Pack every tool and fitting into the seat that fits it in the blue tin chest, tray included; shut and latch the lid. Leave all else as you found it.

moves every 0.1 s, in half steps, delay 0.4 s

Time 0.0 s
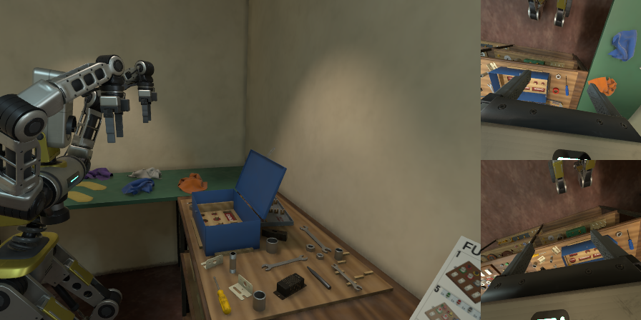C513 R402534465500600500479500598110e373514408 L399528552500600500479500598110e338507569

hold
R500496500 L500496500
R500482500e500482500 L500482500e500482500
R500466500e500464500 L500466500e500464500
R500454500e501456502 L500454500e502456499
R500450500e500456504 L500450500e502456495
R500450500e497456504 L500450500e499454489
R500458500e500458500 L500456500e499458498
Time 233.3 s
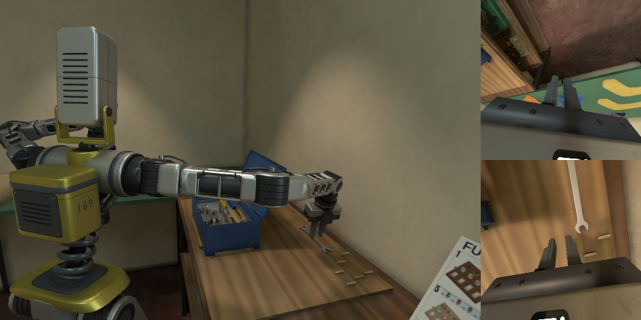C513 R568617473494596526597500523029e518554410 L358577537507597525404500529013e285540509

R519538544509500500500
R510526519504500500500
hold
hold
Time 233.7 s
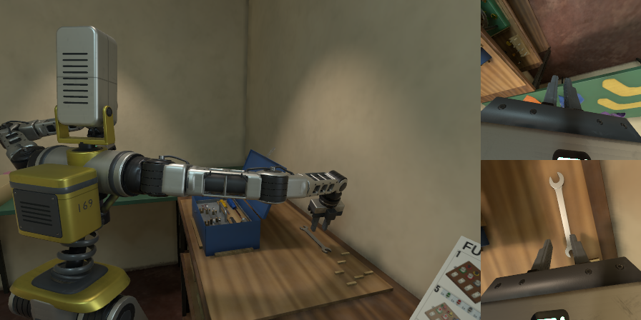C513 R574619488491594534597501523035e520558426 L358577537507597525404500529013e285540509

hold
hold
hold
R502516499
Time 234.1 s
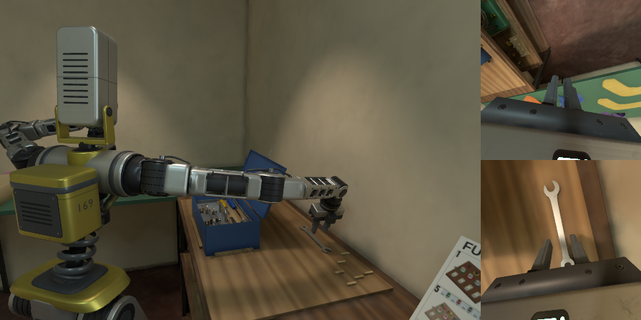C513 R576624492491593536597500524035e519561435 L358577537507597525404500529013e285540509

R502532499
R500538500
R500536500
R499530498
R500522500
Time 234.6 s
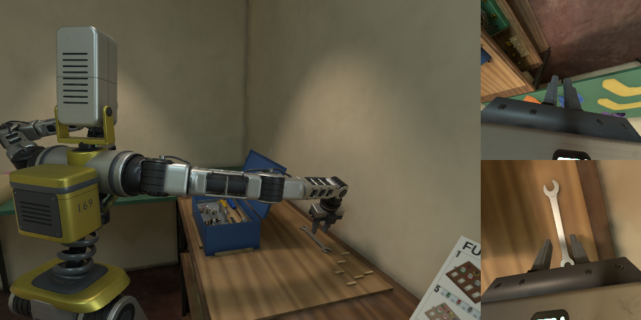C513 R576625492491593536597500524035e519562435 L358577537507597525404500529013e285540509

hold
R500504500
hold
hold
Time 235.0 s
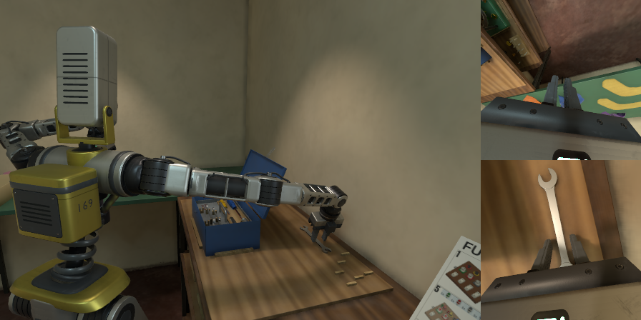C513 R576633491491593536597500524035e518566439 L358577537507597525404500529013e285540509

R500500500500498500465 L500500500500500500509
hold
R501500502
hold
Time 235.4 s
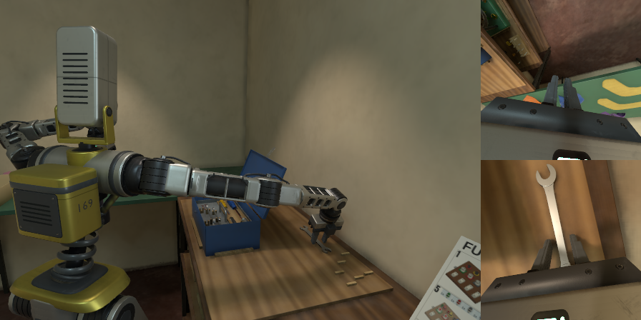C513 R576634491491593536597500524035e518566439 L358577537507597525404500529013e285540509

R501496502
R500474500500502500500
R500444500
R500416500
R500400500
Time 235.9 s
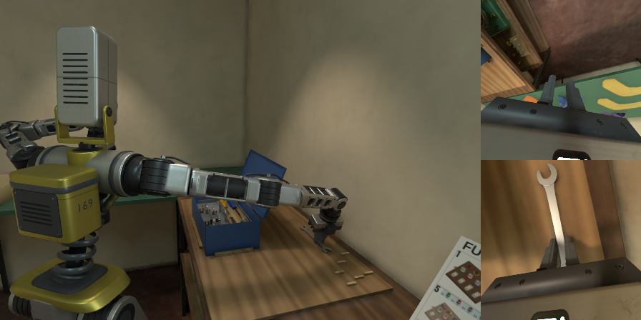C513 R576634491491593536597500524014e518567440 L358577537507597525404500529022e285540509

R500394500
R500394500
R500394500
R500394500
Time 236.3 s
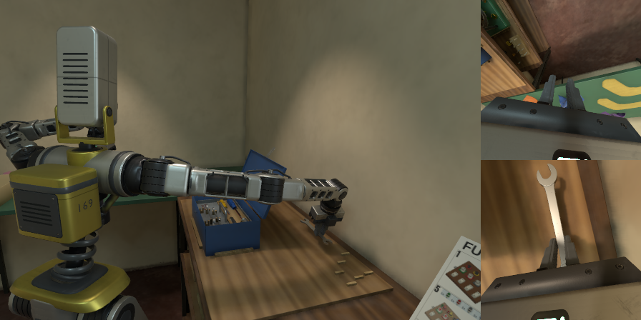C513 R576623492492593536597500523015e520561435 L358577537507597525404500529022e285540509

R498396501
R498396501
R499398503
R499400503502498499500
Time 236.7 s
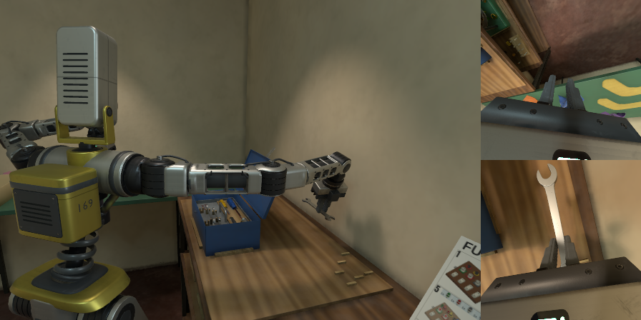C513 R576600491491593536597500524015e520553433 L358577537507597525404500529022e285540509

R497402504505490493500
R494404506509482486500 L502500499
R489422508510482485500 L512500501495496496500
R483442511510484488500 L522498502491490491500
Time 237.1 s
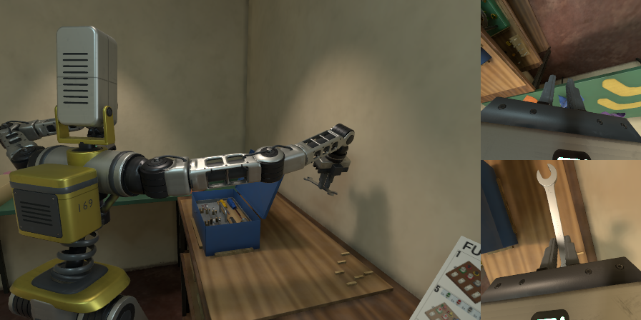C513 R576577491491593536597500523015e519544440 L358577537507597525404500529022e285540509

R481454508508484489500 L529498503490488489500
R474456511510484488500 L531498504489488488500
R459462517510482485500 L534498505488486486500
R448468521510482485500e512522446 L537498505485484485500
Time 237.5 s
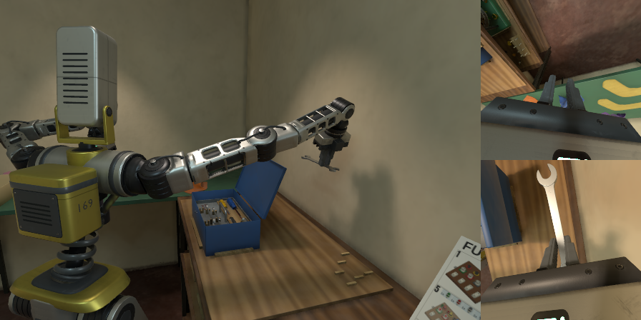C513 R574555493495591541593489534015e516533443 L359577537509597523404503527022e286539510

R434478526511480483500 L543498504483482484500
R421490530512476480500 L548496506482480483500
R416502533511474478500 L553496506479478482500
R414510534513474477500 L555496505475478484500
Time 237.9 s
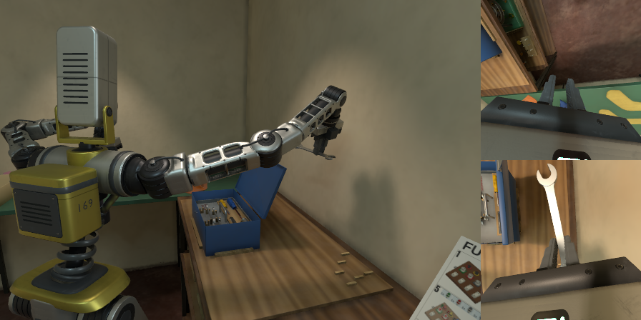C513 R568547495498589546588479544015e518535436 L366577538515598516402512517022e289539513

R412516535513474477500 L554494508475480484500
R413516532512476476500 L554494508475480484500e528498519
R414516534510476477500 L553496506475478486500
R416518533509476475500 L553494506473478487500
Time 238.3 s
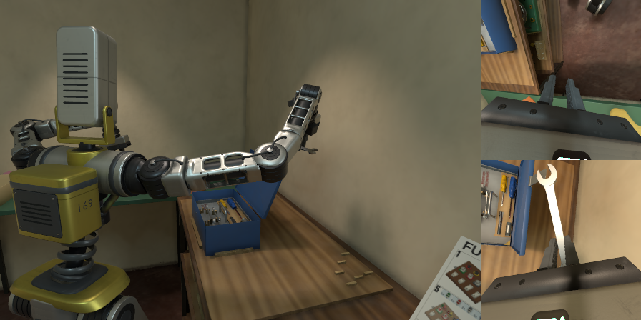C513 R550545502505584554572460556015e519544422 L378576539527596503404527497022e296539519

R416518533511478474500 L553494506473480487500
R414516534510478472500 L553494506474480489500
R416514533508478473500 L553494506472480490500
R416516533507478471500 L551494507472482490500
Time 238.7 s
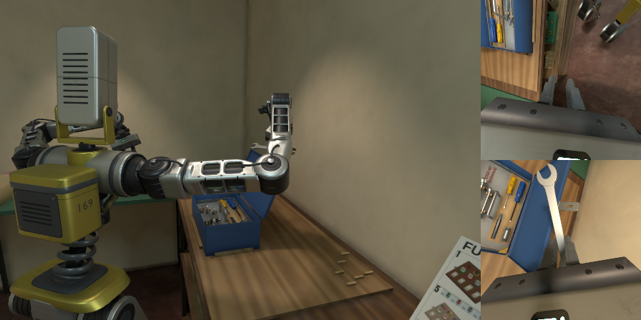C513 R533548509509579561555445563015e519547417 L388575541537593491409534478022e301539522

R415516531507480471500 L551494507470482491500
R415516531507480471500 L553494506468482492500
R415514531506480469500 L554494508468484492500
R415516531506482469500e499480555 L554492508469484494500e541508512
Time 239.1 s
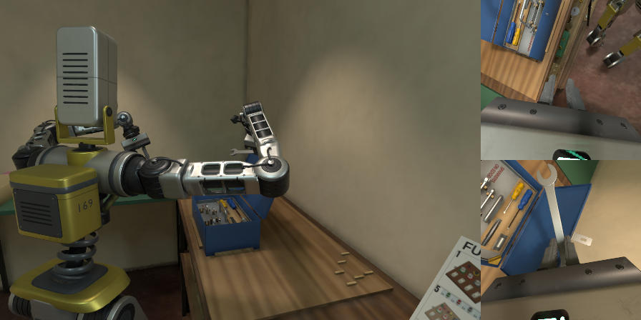C513 R514552516514572568530431566015e519548417 L400573542547586478417535457022e309540527

R415516531506484469500e497476563 L551492507469484494500e540504511
R415514531506484469500e492476574 L551492507468486494500e541512510
R415514531504484469500 L551494507467486497500
R415516531504484469500 L551492507467488497500
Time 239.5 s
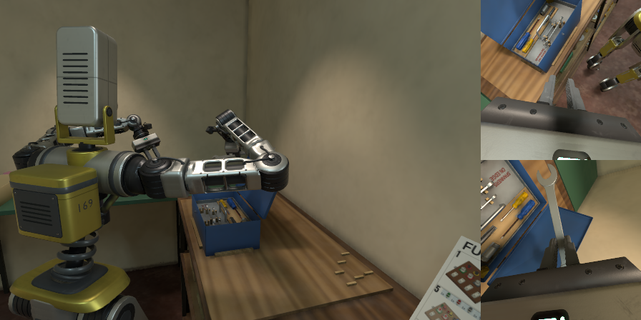C513 R496556523519564574503424565015e520546425 L412572544555576466425527439022e318544531

R415516531506486468500 L551492507467488497500
R415516531506486468500e454472601 L551492507465488498500
R420514529502488470500e447462592 L551490507465490498500
R430510526501490472500 L549492508468492499500
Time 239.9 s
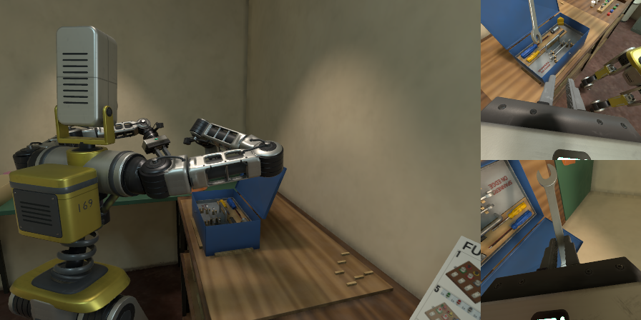C513 R477559530525556579477424561015e518541441 L424570545562564455434512426022e328546533

R452508516501492481500 L537494505477494499500
R480504506 L517498502488496499500
hold
R499498498500500500500
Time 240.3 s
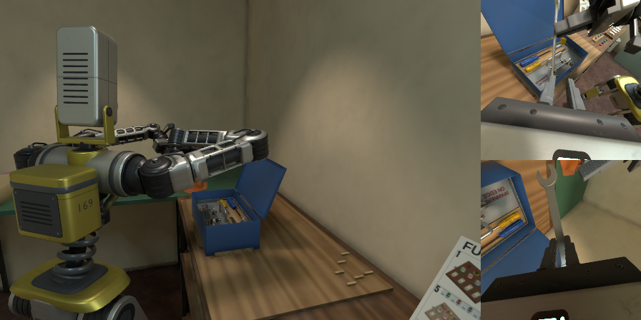C513 R458563537529546584453431555015e509535463 L435569547567550445440492420022e340550534

hold
hold
L505504493
L517510484501500502500
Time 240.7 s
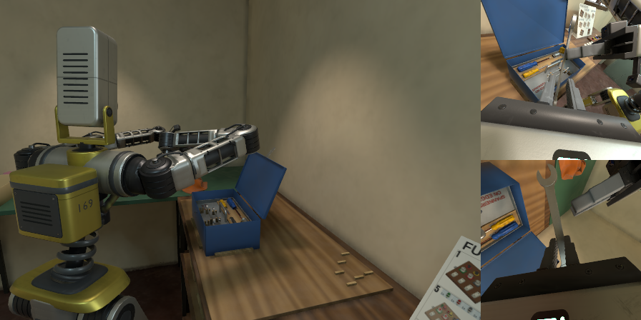C513 R452564539530543585445435553015e504533470 L440568548569543442443483420022e346552534

R500500500502500499500 L523516479
L526518477
L521516480
L517512484
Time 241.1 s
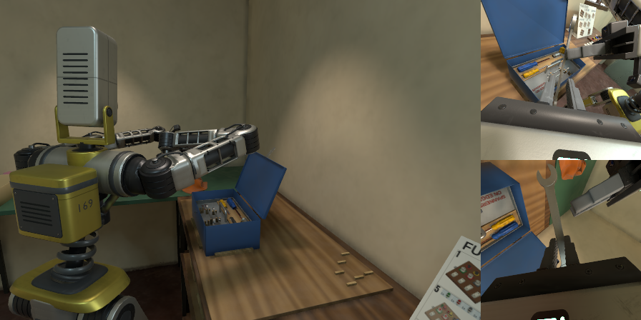C513 R452564539530544585445435553015e503533470 L440568547569543442443484420022e346552534

L510506493
L504502498
hold
hold
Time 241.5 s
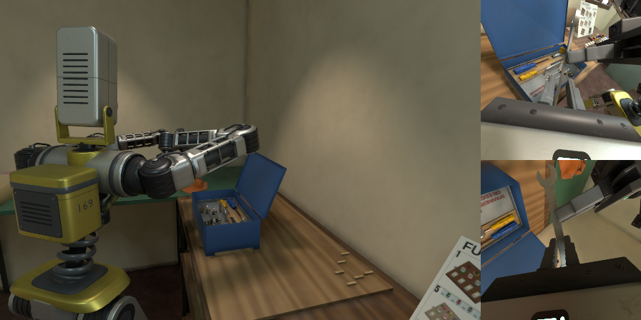C513 R452564539530543585445435552015e503533470 L445572542569544442443483420022e348553534

L500500500500500500478
hold
hold
hold
hold
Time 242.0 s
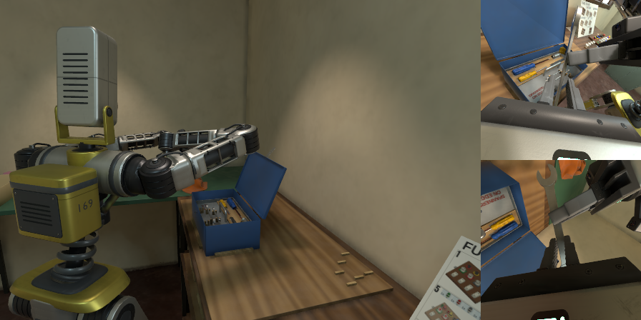C513 R452564539530543585445435552015e503533470 L447572541569544442443483420022e349554534

hold
R500500500500500500510
R500500500500500500507
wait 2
R500498496497500499500
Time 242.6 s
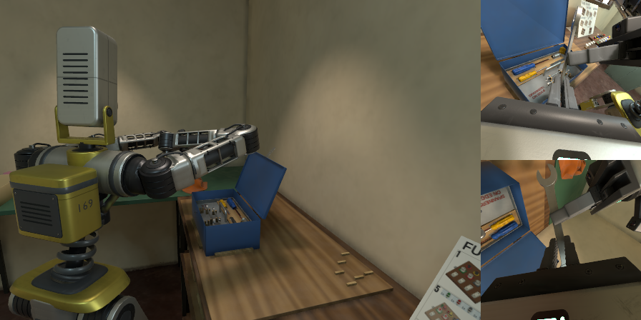C513 R452564539530543585445435552015e503533470 L447572542569544442443483420004e349554534

R496494480492498498500
R491488462486494496500
R494490454479490491500
R501498454471488488500 L503500494503500501500
